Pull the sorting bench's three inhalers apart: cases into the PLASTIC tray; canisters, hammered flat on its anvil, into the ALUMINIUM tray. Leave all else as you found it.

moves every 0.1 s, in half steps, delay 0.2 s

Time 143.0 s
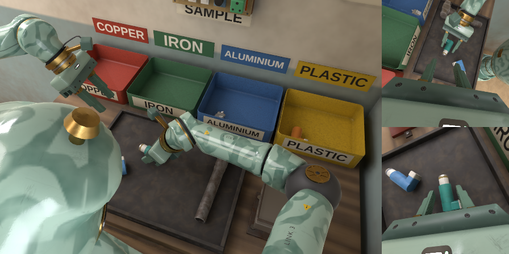C550 R470672370451582529551500586051e554615309 L449631380556581485474500403043e352591357

R498502499500500500466
hold
hold
hold
R499486498 L510502491501502502500
R499468496499498502500 L522506480501504502500
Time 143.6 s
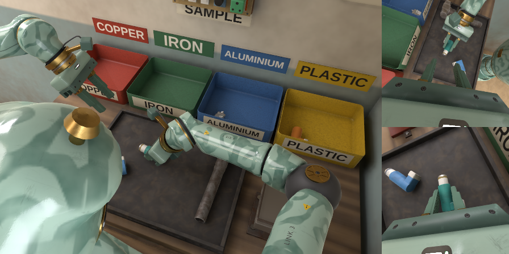C550 R471672370451582530551499586028e554614310 L449631380556581485474500403043e352591357

R507442486501494502500 L540508464500506500500e525484516
R513426470500488500500 L554512453500508500500e535478522
R519426456500482500500 L560514447501510502500e545478527
R523434448500478500500 L556514448500510500500e547484527
R519452456498482501500 L541510460500508500500e532488518
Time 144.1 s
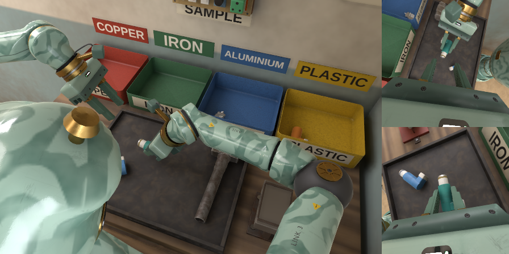C550 R472661367449582528547499588028e558608308 L456633373555582483470500405043e357588361

R513466470498488501500 L526506472500506500500e524490512
R504482484 L513502486
R501494496500498500500
hold
R500500500
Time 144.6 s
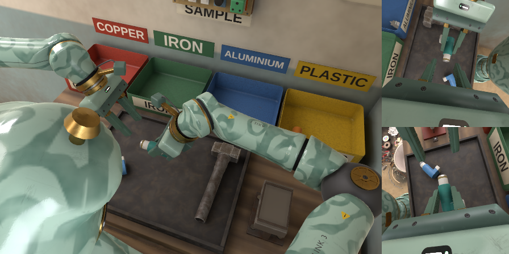C550 R476649358446582520535500594028e564602302 L467636364553582479464500407043e365584366

hold
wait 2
R502500499
hold
R499500498
hold
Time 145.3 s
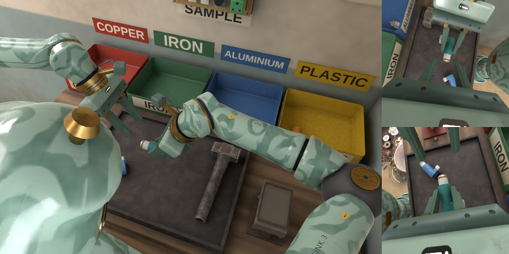C550 R477649358446582520534500594028e564602302 L467636364553582479464500407043e365585366

hold
L503512495
L508526492500498500500
L515542486500496500500
L518552481500496500500
L518548483
L517538487500498500500
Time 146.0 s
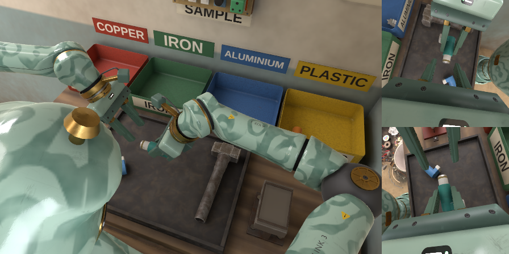C550 R477650358446582520534500594028e564602302 L468642362553582480465500406043e367586367

L512526493
L507516496
L504506499
hold
hold
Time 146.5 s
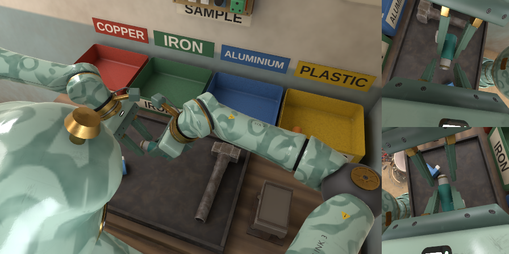C550 R477650358446582520534500594028e564602302 L472651359553582480466499406043e372588370

L498498499500500500460
L498498499500500500460
L500500500500500500466
hold
hold
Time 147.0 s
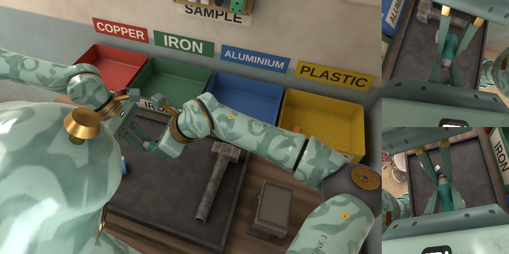C550 R477650357446582520534500594028e565602302 L472651359553582480466499406021e372588370

hold
R505498497 L494498500
R511498495 L488498503
R523500492 L477500508
R532498489 L470500510
R522498490 L477498506
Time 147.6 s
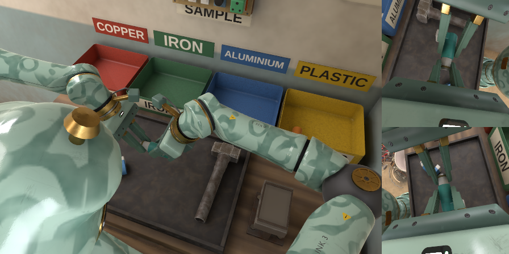C550 R478650357446582520534500594028e565603302 L471652360553582480466499406021e372589370

R514500492 L485500504
L492500502
hold
hold
R519500507498508499500 L518498489e520488507
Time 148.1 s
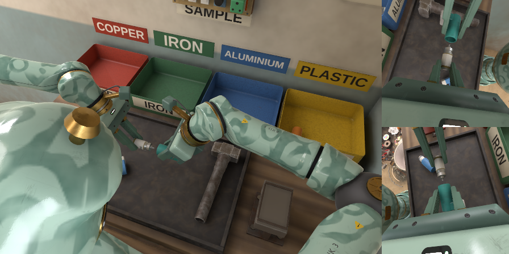C550 R483650355446582520534500594028e569603298 L467651362553582480467499406021e366590368

R538500517498516499500 L539496477e544482517
R562502529495526497500 L562496463501504502500e569474525
R577504540495534495500 L580494452499504502500
R584504542495536495500 L586494450499504502500
R587502541495536495500 L589494447499504502500
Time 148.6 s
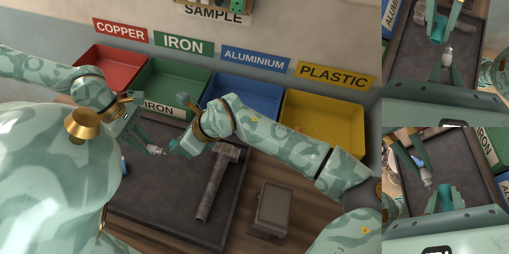C550 R492650361451583525548502588028e571602296 L477651356552583479465499406021e375587371

R588502536495536495500 L592492449499504502500
R590502534495538495500 L591492453e608484500
R593500531495538495500 L593492454e606488494
R596498526495536495500 L591492455499502498500e600492488
R597500524495536497500 L592494457499500496500
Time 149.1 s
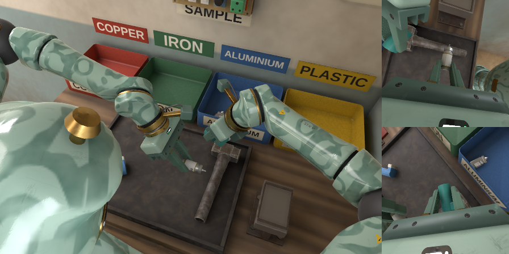C550 R516651372465587535575504566028e574600291 L501650342549584477462496407021e405581375

R599498523495538497500 L594492458
R599498521495538495500 L594494458500498494500
R598498519497536495500 L594496458502498493500
R598498517497536497500e501488496 L594498458502498493500
R599496513497538497500 L591500461503498495500
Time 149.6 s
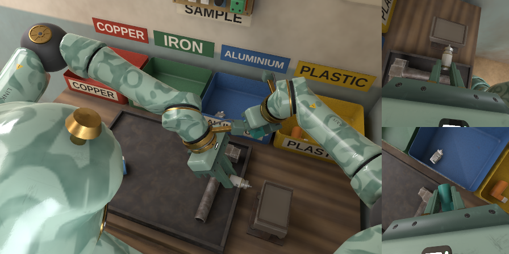C550 R543651379481590540593505535028e576599288 L527649331551583477462497407021e432581370

R598494509497538497500 L572500468
R597494507499538496500 L550500478501500498500
R596492503498538494500 L525498491501500498500
R595490499499538496500
R595490498501536496500
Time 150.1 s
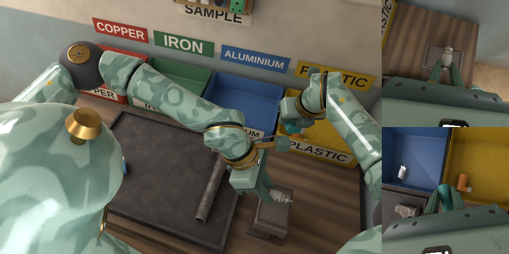C550 R570651383497591541600503500028e577597287 L546649322553582478463499407021e451585360

R594490496501536496500
R573492495501530498500 L500500500
R551494497501520498500
R525498500499510498500
R506498500499504498500
